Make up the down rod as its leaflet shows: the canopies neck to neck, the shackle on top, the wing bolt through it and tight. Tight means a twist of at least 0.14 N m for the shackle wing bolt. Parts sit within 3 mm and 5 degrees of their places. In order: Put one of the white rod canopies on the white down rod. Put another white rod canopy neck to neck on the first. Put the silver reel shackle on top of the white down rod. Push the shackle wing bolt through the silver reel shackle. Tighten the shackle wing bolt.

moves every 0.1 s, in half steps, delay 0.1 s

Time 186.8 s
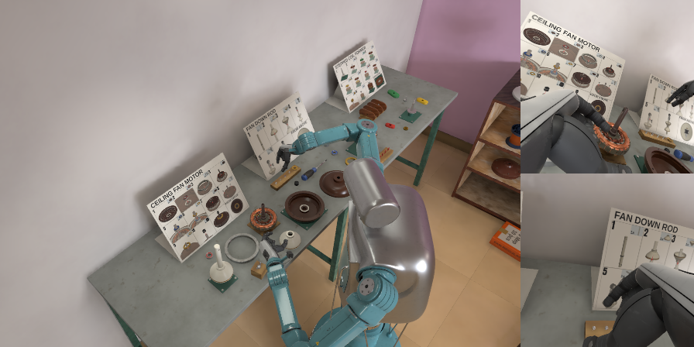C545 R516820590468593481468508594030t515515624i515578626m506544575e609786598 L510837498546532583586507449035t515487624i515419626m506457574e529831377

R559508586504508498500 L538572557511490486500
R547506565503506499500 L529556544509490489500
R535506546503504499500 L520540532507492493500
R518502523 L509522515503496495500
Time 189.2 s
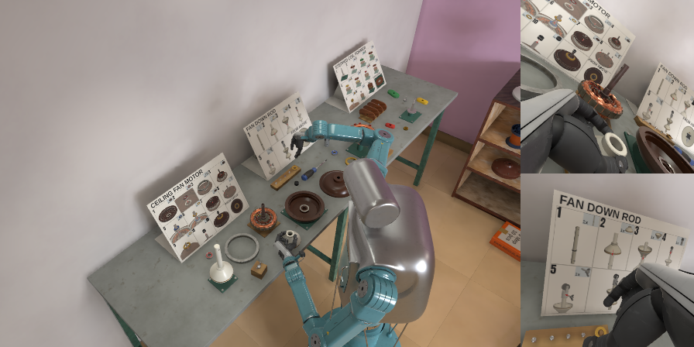C545 R531822612469594486475505597030t515515624i515578626m506544575e624794593 L522860518542517589591500458017t515476624i516431625m506457569e546850397

L500478500
L500474500t502482496i502518495m500500497
L500472500
L500472500
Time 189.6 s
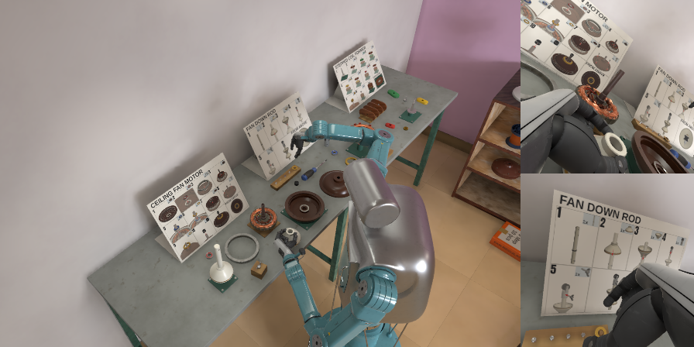C545 R531822612469594486475505597030t515515624i515578626m506544575e624794593 L522855518542518589591500458017t515476624i516431625m506457566e548851397

L500482500m500499498
hold
hold
hold
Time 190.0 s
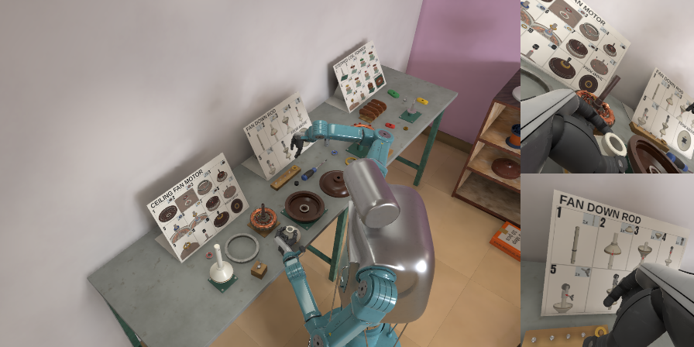C545 R531822612469594486475505597030t515515624i515578626m506544575e624794593 L522852518542517589591500458017t515476624i515431625m506456563e549851398

L494480494496500514500
L487460487489500529500
L475446475484502542500
L465440466480502551500
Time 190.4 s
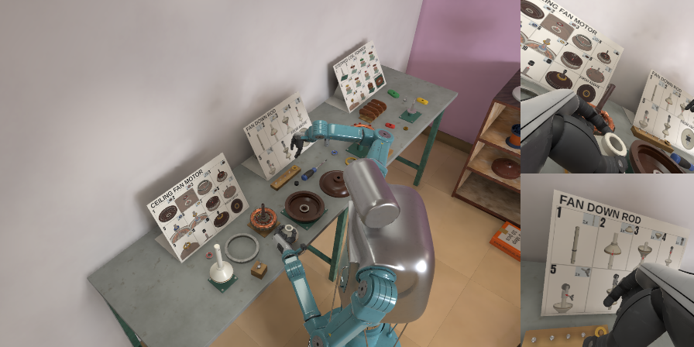C545 R531822613469594486475505597030t515515624i515578626m506544575e624794593 L519845515538531587589514457017t515476624i515431625m506456563e546850396

L459438460475502560500
L457442459472502565500
L459444460473502566500
L459448463473500566500e442446471
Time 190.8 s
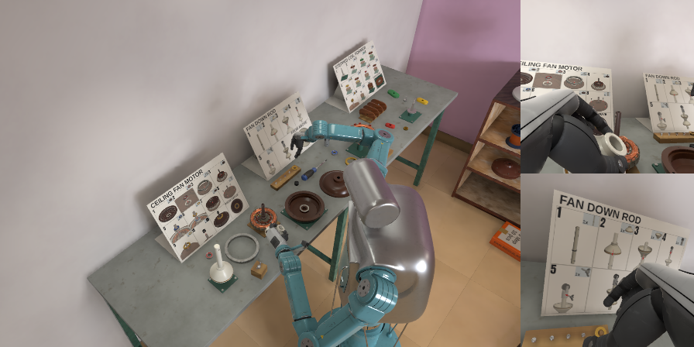C545 R531822613469594486475505597030t515515624i515578626m506544575e624794593 L509834506516561578574544450017t515476624i515431625m506456563e534841390

L460452466472498565500
L461454468472498565500
L462454470470498566500
L463456472469496565500
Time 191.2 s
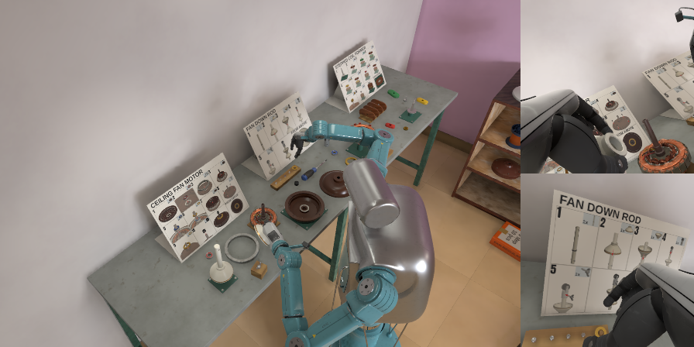C545 R531822612469594486475505597030t515515624i515578626m506544575e624795593 L500825499485575564552562441017t515476624i515431625m506456563e526832386

L460458473470494564500
L459460475470494564500
L456462475467494564500
L456464475465492563500e476452492
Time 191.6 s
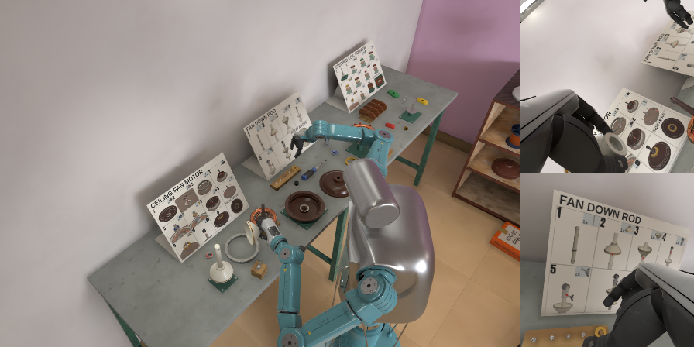C545 R531822612469594486475505597030t515515624i515578626m506544575e624795593 L489816493446571545523564427017t515476624i515431625m506456563e519822384

L454466476466492562500e480454490
L449470476466492562500e484460488
L444476472466492562500
L439480469466492562500
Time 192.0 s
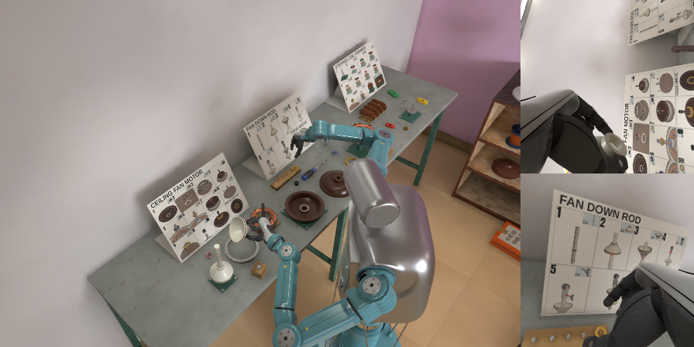C545 R531822613469594486475505597030t515515624i515578626m506544575e624794593 L477808486415546526500549413017t515476624i515431625m506456563e515812382

L435490464464492562500
L430500461465492560500
L429508458467492557500
L434518459469494549500e512502477
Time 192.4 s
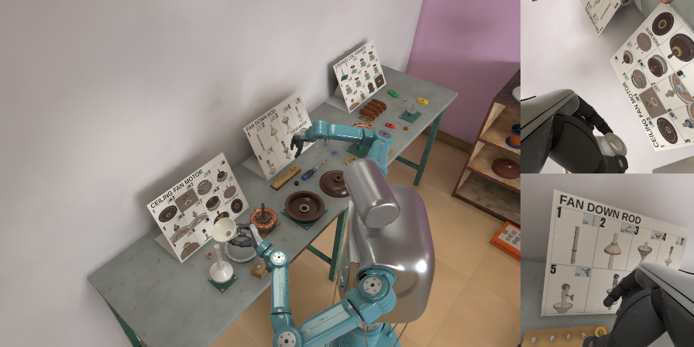C545 R531822612469594486475505597030t515515624i515578626m506544575e624794593 L462805478401507513489521403017t515476624i515431625m506456563e515809377

L448522466477496537500t503482495i502517495m500499499
L465522476483498527500
L481516488492498514500
hold
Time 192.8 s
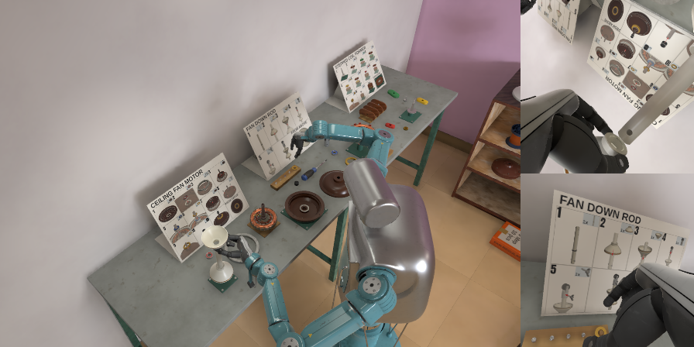C545 R531822612469594486475505597030t515515624i515578626m506544575e624794593 L452809471402483511489502401018t517475624i515431625m506455562e518811373

L500498500500500500500
hold
L500500500499500502500t500482495
L502500501493500503500
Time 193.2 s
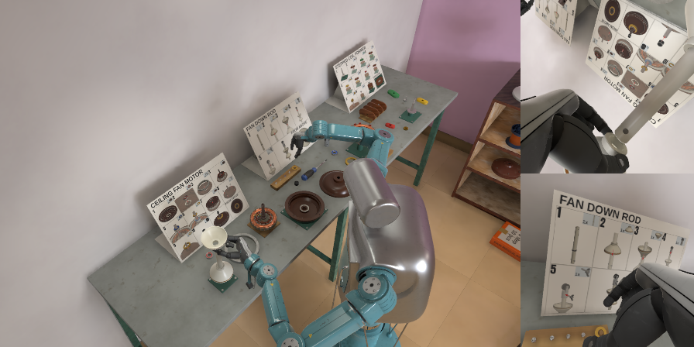C545 R531822612469594486475505597030t515515624i515578626m506544575e624794593 L452808471402483511489502401018t517475624i515431625m506455562e518811373

L504502500488500504500
L504506500
L503510499
L500510500498500499500
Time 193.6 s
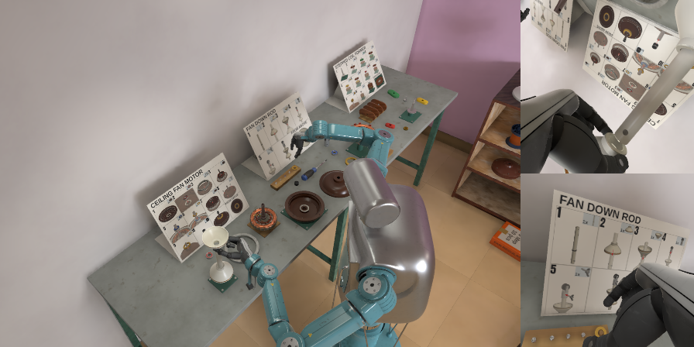C545 R531822612469594486475505597030t515515624i515578626m506544575e624794593 L453810471402481512489496401018t516475624i515431625m506455562e518810373

L498512499
L500514500
L500516500
L500518500
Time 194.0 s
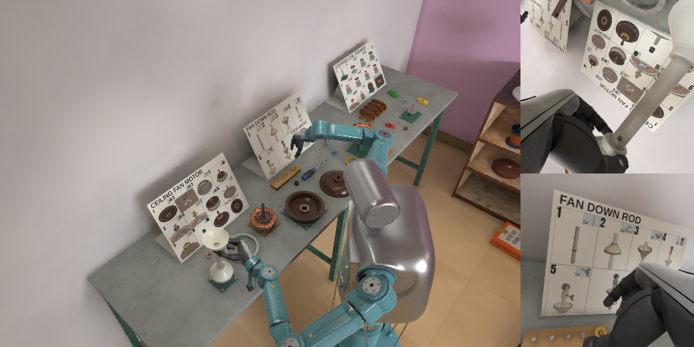C545 R531822612469594486475505597030t515515624i515578626m506544575e624794593 L453812471402482512489495401018t516475624i515431625m506455562e518811373

L500522500
L502528501
L500532500
L500540500e508522505
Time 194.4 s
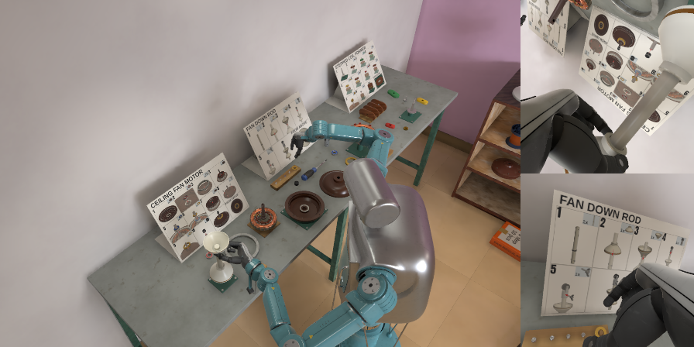C545 R531822612469594486475505597030t515515624i515578626m506544575e624794593 L453818471402482512489495401018t516475624i515431625m506455562e520815373

L500544500e510526506
L500548500e515530507
L500550500e516530508
L502550501t500482495e515530510
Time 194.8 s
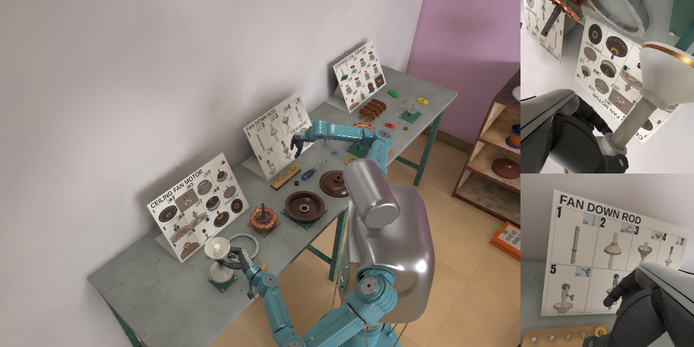C545 R531822612469594486475505597030t515515624i515578626m506544575e624794593 L453827471402482512489495401018t516475624i515431625m506455562e522821375

L500550500e515528510
L500546500
L500540500
L501534498
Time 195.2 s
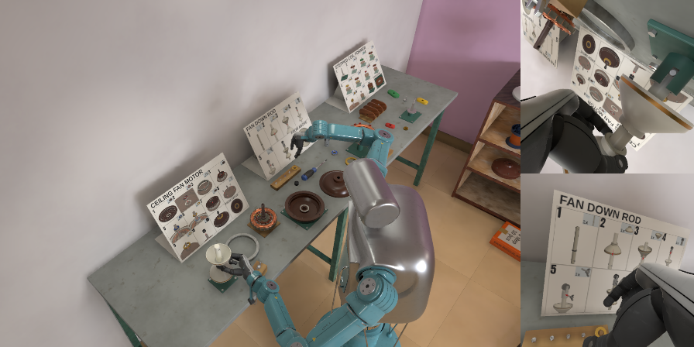C545 R531822612469594486475505597030t515515624i515578626m506544575e624794593 L453838471402482512489495401018t515475624i515431625m506455562e525827377

L501528498
L500518500
L500510500t500486497i502513497
L500504500t500495499i501505499
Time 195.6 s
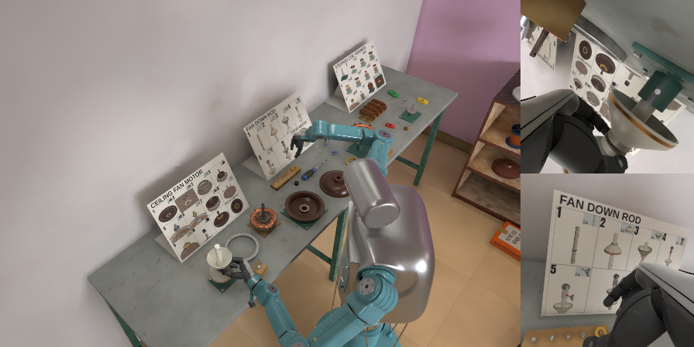C545 R531822612469594486475505597030t515515624i515578626m506544575e624794593 L453843471402482512489495401018t515475624i515431625m506455562e527830378

Lt500501500i500499500
L500498500i500499500
Lt501502500i500499500
Lt500502500i500498500
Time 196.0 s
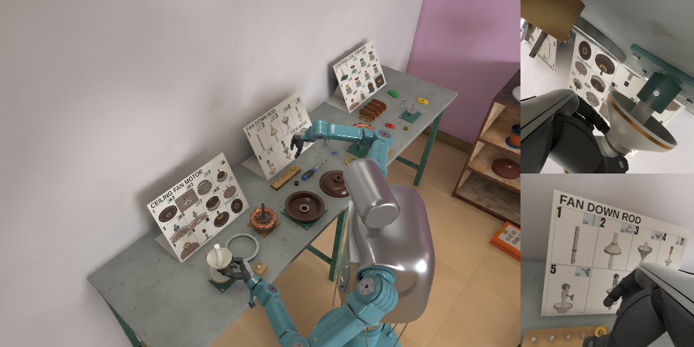C545 R531822612469594486475505597030t515515624i515578626m506544575e624794593 L453843471402482512489495401021t515477624i515429625m506455562e527830379

Lt500506500i500495500m500501502
Lt500508500i500493500m500501505
Lt500506500i500495500m500501506
Lm500500506
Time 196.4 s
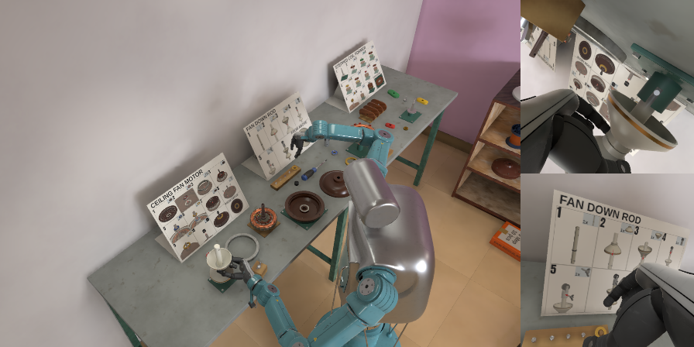C545 R531822612469594486475505597030t515515624i515578626m506544575e624794593 L453843471402482512489495401029t515483624i515423625m506456566e527830378

R501502503 L503500499t500502500i500498500m500500506
R505506522494502494500 L520500498t500504500i500496500m500500505
R510512544490506486500 L541500495m500501504
R513518570483510478500 L566500492
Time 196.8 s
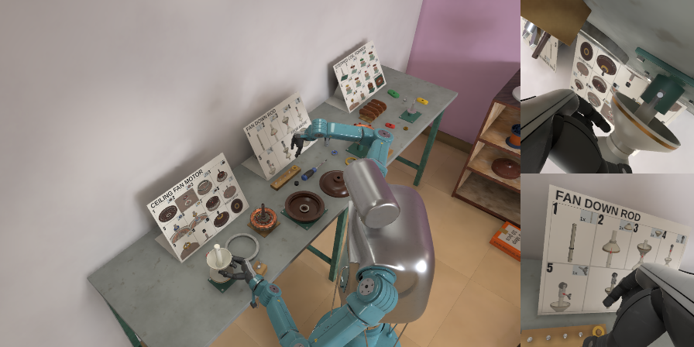C545 R532823616472595484476509597030t515515624i515578626m506544575e624794593 L456843471402482512489495401034t515487624i515419625m506456573e528830378

R518524589479514470500e451476519 L581498487m500500501e527506465
R522526601479514466500e432470522 L579492471500504500500e526494450
R523526606479514466500 L565484453501506498500e528480435
R533524606482516468500 L549474432499508497500
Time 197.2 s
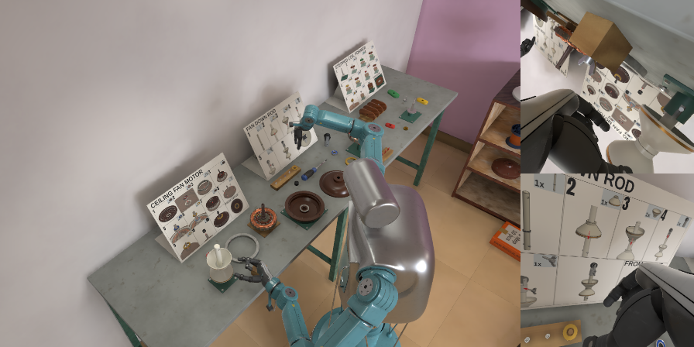C545 R538829638493595468491531595030t515515624i515578626m506544575e609786598 L473841465403483514486495401037t515489624i515418625m506456574e535829366

R546524604490514475500 L538466416498510499500
R563524596500510488500 L529466405498508503500
R578522586510508499500 L522470401497504505500
R592522576519506512500 L516478406496500507500
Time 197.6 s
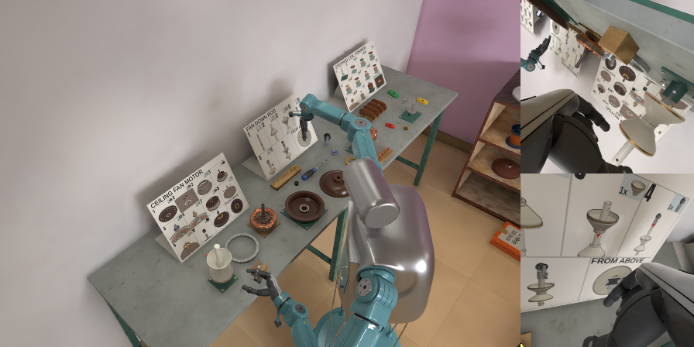C545 R548834656501593464502536593030t515515624i515578626m506544575e600783599 L480835448403483519481494402037t515489624i515418625m506456574e542821351

R598522566527502521500e593542483 L512484416496500507500
R602522559531500529500 L511490434497500505500
R599524552532498532500 L509494451499498506500
R592528545529498530500 L505496473
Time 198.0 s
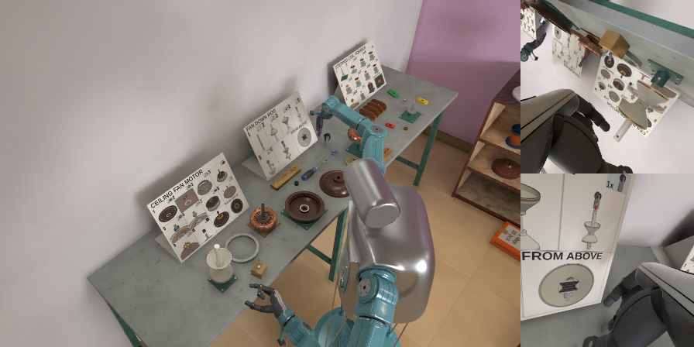C545 R569838671484597483499517598030t515515624i515578626m506544575e616790596 L483832431404480520482490402037t515489624i515418625m506456574e552808339

R580530538524498526500e558546468
R558534529516500519500e531542477
R533536518510500514500e513532487
R514524508506500506500
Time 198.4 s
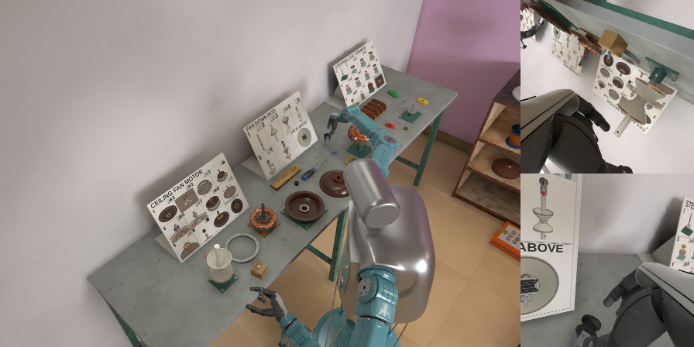C545 R583845679467595497496502600030t515515624i515578626m506544575e629799589 L483832429404479519482490402037t515489624i515418625m506456574e554806337

hold
L500500500
R500500500500500500500
hold
R500502500t500502500i500498500
R496514500t500504500i500496500m500500499
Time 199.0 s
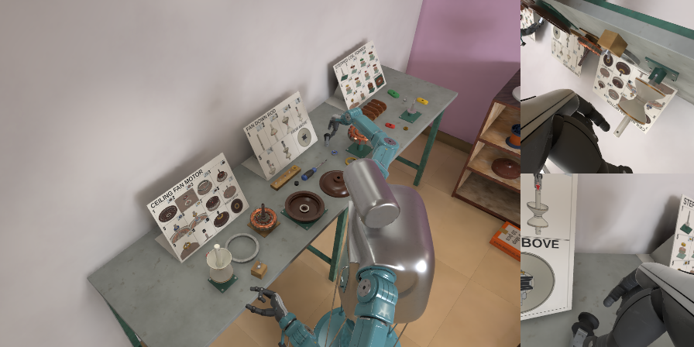C545 R584847679466594499496500600030t515515624i515578626m506544575e630802589 L483832429404479519482490402037t515489624i515418625m506456574e554806337

R489530498t500502500i500498500
R487536499t500502500i500497500
R488532500t500508499i501491499m500500498
R491526499t500501500i500498500m500500501
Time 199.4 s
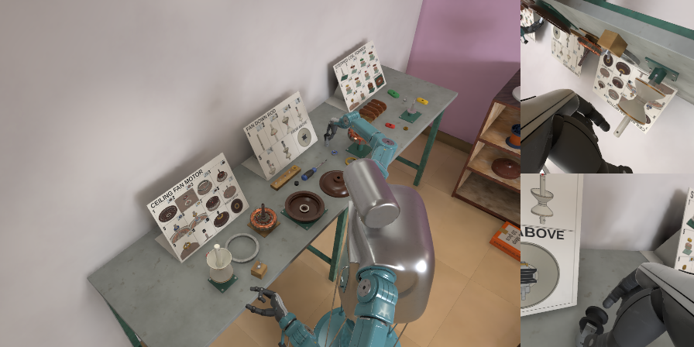C545 R582854679466594499496500600024t515519624i516573626m506544573e628803589 L483832429404479519482490402037t515489624i515418625m506456574e554806337

R493518500t500506499i500494499m500500499
R496512500t499499500i499499500m500500501
R497506501t500503500i500495500
Rt500503500
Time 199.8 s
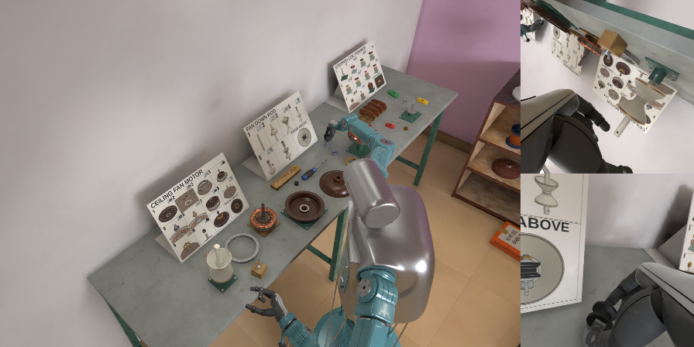C545 R581857679466594499496500600018t515522624i515569625m506543573e627804589 L483832429404479519482490402037t515489624i515418625m506456574e554806337

Ri500496500
Rt500503500i500495500
Rt500498500i500498500
Rt500506499i501494498
Rt501514497i502487496m500500497
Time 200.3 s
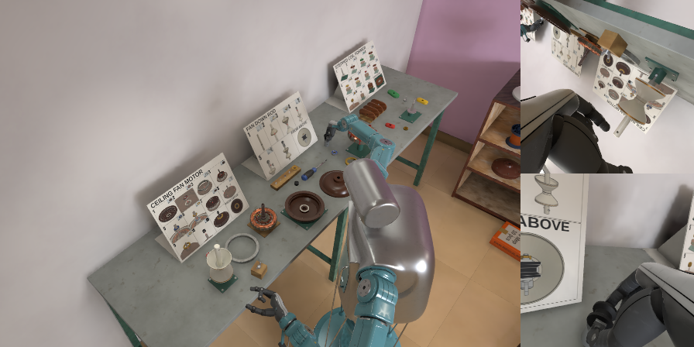C545 R581857679466594499496500600015t515524624i516565625m506544574e627804589 L483832429404479519482490402037t515489624i515418625m506456574e554806337

R500494500t502520495i503483494
R500488500m500500497
R498480499t501518495i502482494m500500497e502504497
R498472499m500500497e504500498
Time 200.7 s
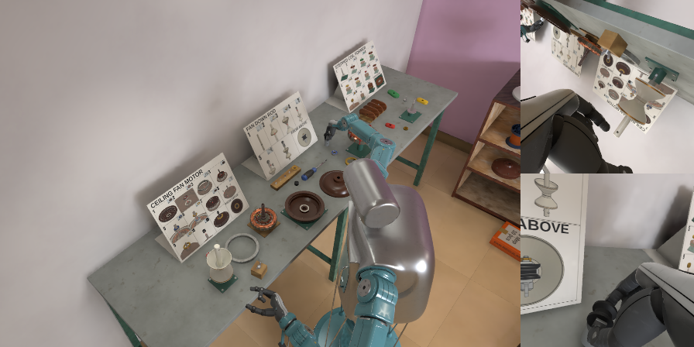C545 R581855679466594499496500600012t515527624i516564625m506544570e628804589 L483832429404479519482490402037t515489624i515418625m506456574e554806337

R500470500t502518495m500500497
R500470500m500500497
R500480500
Rm500500497
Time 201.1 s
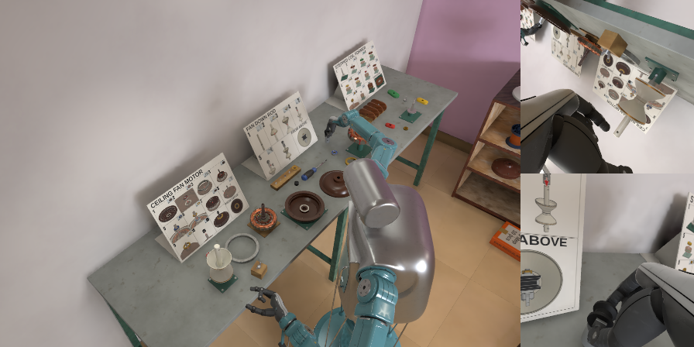C545 R581849679466594499496500600012t515526624i515564625m507544567e629802589 L483832429404479519482490402037t515489624i515418625m506456574e554806337

hold
hold
R490486486500496500500m500501498
R478472467498492499500
R461466445498488499500
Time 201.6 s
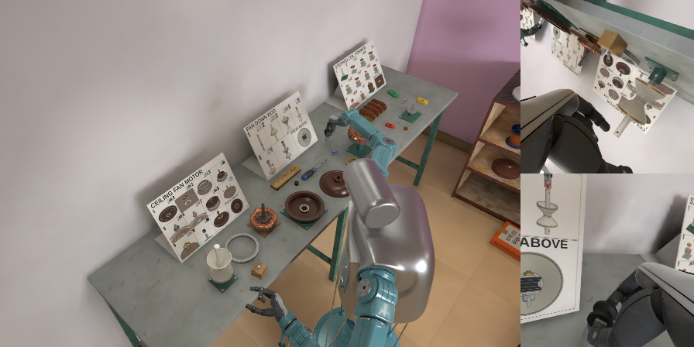C545 R580848678466594498495500600012t515526624i515564625m507544564e629802589 L483832429404479519482490402037t515489624i515418625m506456574e554806337

R448468425498484499500e529502483
R437470412497480498500e523504486
R432472406495480497500e516502489
R429474402495480497500e511498493
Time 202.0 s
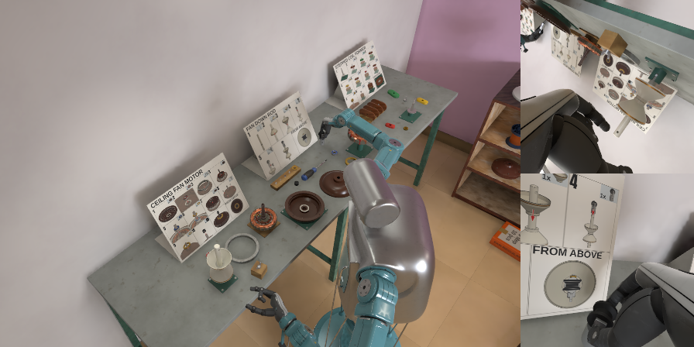C545 R568840660468595493482502598012t515527624i515564625m507545563e636801585 L483832429404479519482490402037t515489624i515418625m506456574e554806337

R427474401496478500500e506492499
R427474401494476499500e498494503
R427474401495478497500e486494510
R427474401497478498500e482488514
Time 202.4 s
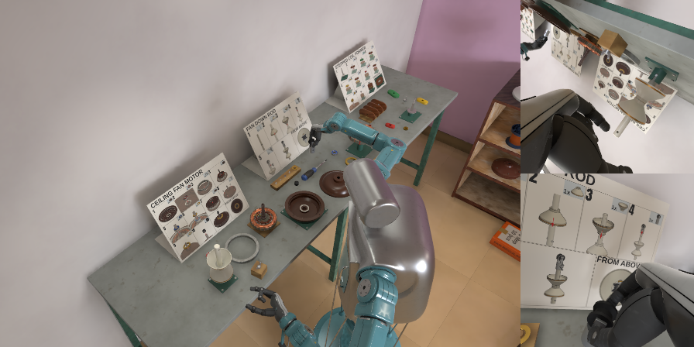C545 R552835638472595485467505594012t515527624i515564625m507545563e636800586 L483832429404479519482490402037t515489624i515418625m506456574e554807337

R429474399496478500500e478486517
R430474400496478500500e468488520
R430474400496480500500e462486523
R430474400496482500500e453478527
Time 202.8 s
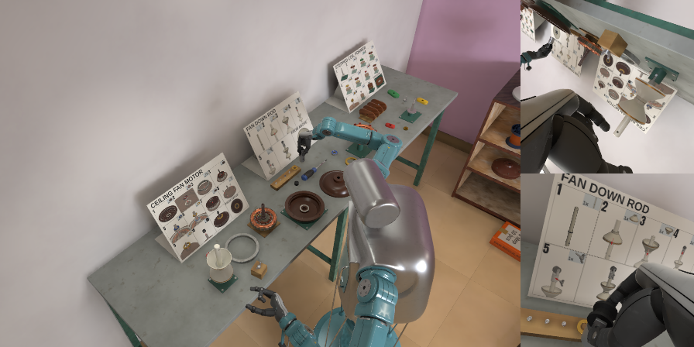C545 R539830619475595480454507589012t515527624i515564625m507545563e632798589 L483831429404479519482490402037t515489624i515418625m506456574e554806337

R430472400496482500500e444472529
R433470399496482500500e435470528
R435470400497484501500e428466526
R433470399497486501500e421462524
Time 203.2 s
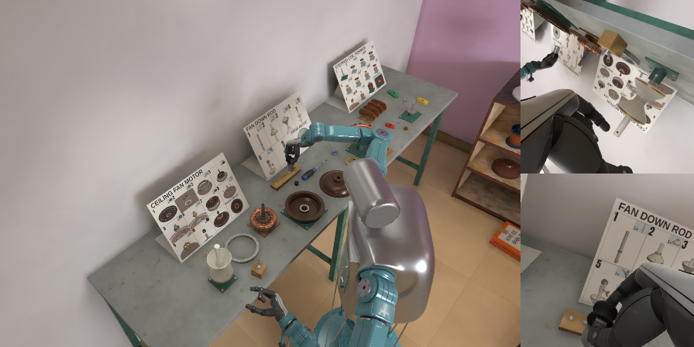C545 R522823594479594474442509581012t515527624i515564625m507545563e616790596 L483832429404479519482490402037t515489624i515418625m506456574e554806337

R433470399497486501500
R435470400499486502500
R436470399499488502500
R437470397499490502500
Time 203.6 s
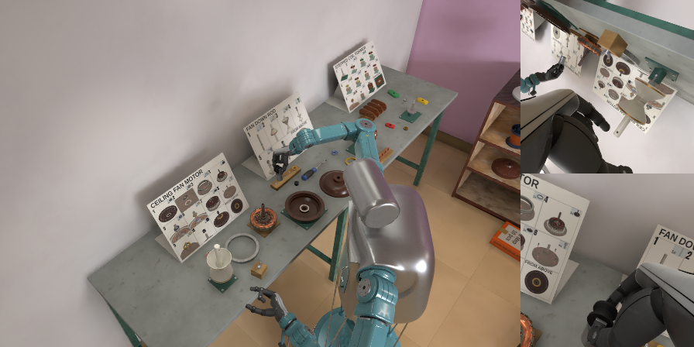C545 R508817572482594472434509574012t515527624i515564625m507545563e596780599 L483832429404479519482490402037t515489624i515418625m506456574e554807337

R437470397500492504500
R437470397500492504500e397446476
R440470396501494503500e396440463
R440470396502496504500
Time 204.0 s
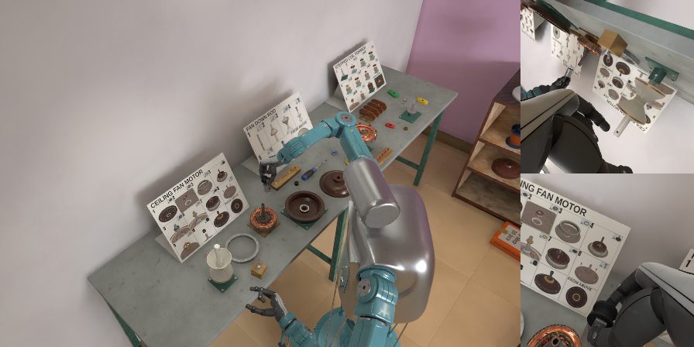C545 R494810550482594471429508570012t515527624i515564625m507545563e573768594 L483831429404479519483490402037t515489624i515418625m506456574e554806337

R440472396501496506500
R439474394500496504500
R442474393501496506500
R442476393e418464416
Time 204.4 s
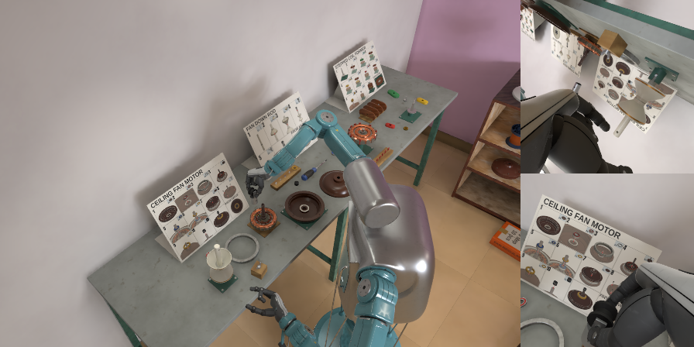C545 R481804527480594471427506568012t515527624i515564625m507545563e551759579 L483832429404479519483490402037t515489624i515418625m506456574e554806337

R442476393502498504500
R442476393502498504500
R442478393501498506500
R442480393503500507500
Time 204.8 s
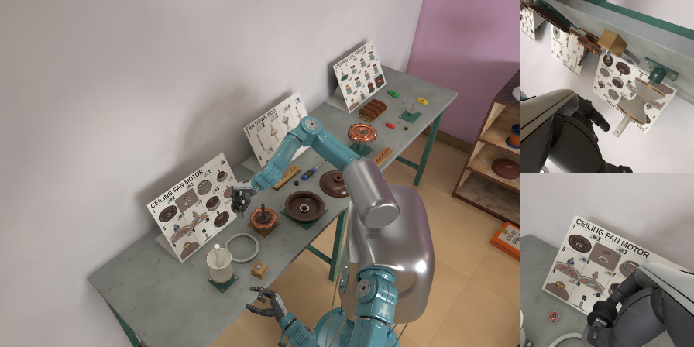C545 R469800506479594473426503567012t515527624i515564625m507545563e539755564 L483832429404479519483490402037t515489624i515418625m506456574e554807337

R443482394
R447484399502500504500
R453488412502500504500
R464494433501500506500
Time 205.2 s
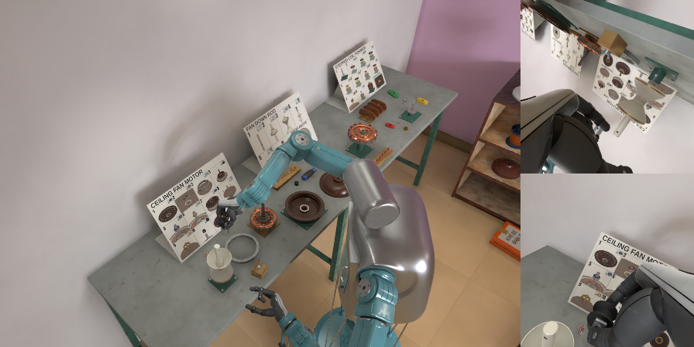C545 R457796483477594475426500567012t515527624i515564625m507545563e528754539 L483832429404479519483490402037t515489624i515418625m506456574e554807337

R475498454
R485498479
R494498494
hold
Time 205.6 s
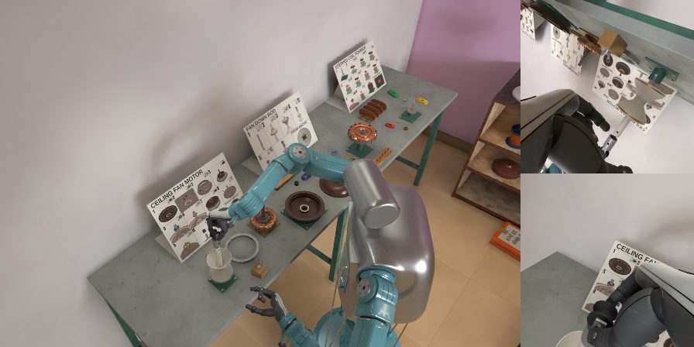C545 R451795472475594475426498567012t515527624i515564625m507545563e526755526 L483832429404479519482490402037t515489624i515418625m506456574e554807337

hold
R499504502
R499508502502498501500
R499510502
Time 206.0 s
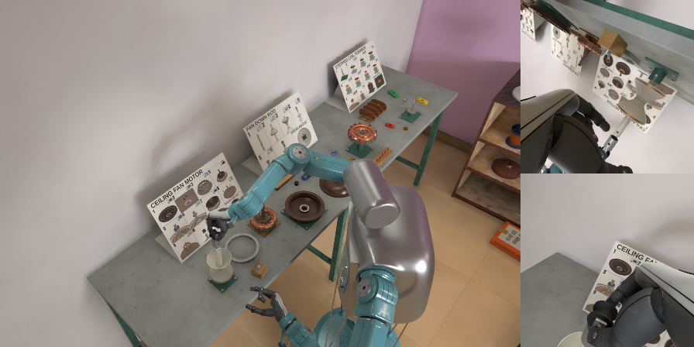C545 R451796472474593475426498567012t515527624i515564625m507545563e526755526 L483832429404479519482490402037t515489624i515418625m506456574e554807337

R499510502
R500510500t501518495
R502512501
R502514501
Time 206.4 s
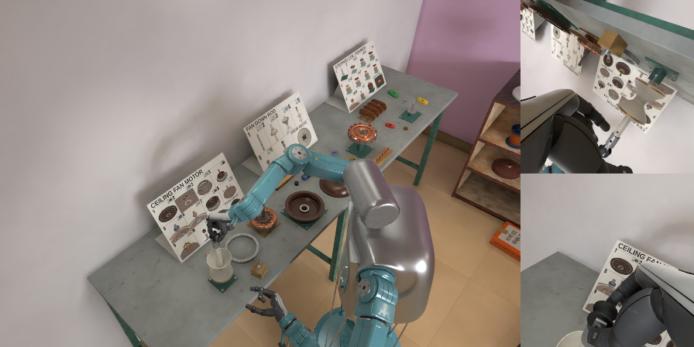C545 R451798472474594476425497566012t515526624i515564625m507545563e526756526 L483832429404479519482490402037t515489624i515418625m506456574e554807337

R500516500
R500520500
R500522500
R500522500
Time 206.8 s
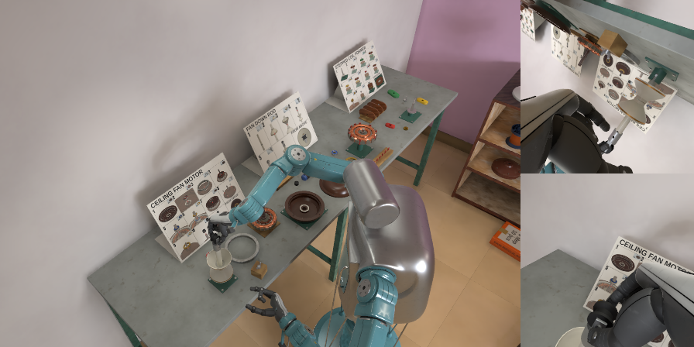C545 R451802472474594476425497567012t515527624i515564625m507545563e525758527 L483832429404479519482490402037t515489624i515418625m506456574e554807337

R500522500
R500516500
R500510500t500514496i502487496
Rt500505499i501495499
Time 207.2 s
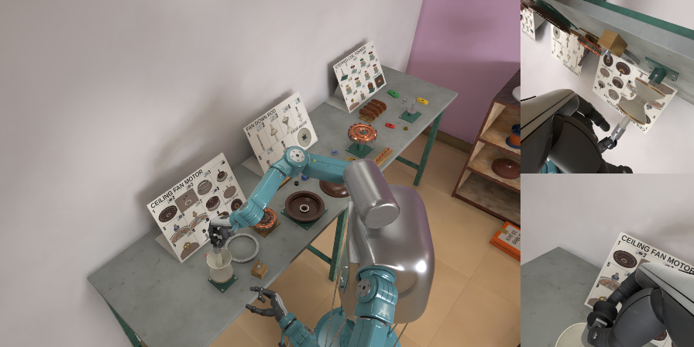C545 R451806472474594476425497566012t515527624i515564625m507545563e524760527 L483832429404479519482490402037t515489624i515418625m506456574e554807337

R500500500t500499500i500501500
Rt500499500i500501500
Rt500498500i500501500
Rt500498500i500502500
Rt500494500i500507500m500500502
Rt500493500i500508500m500499506
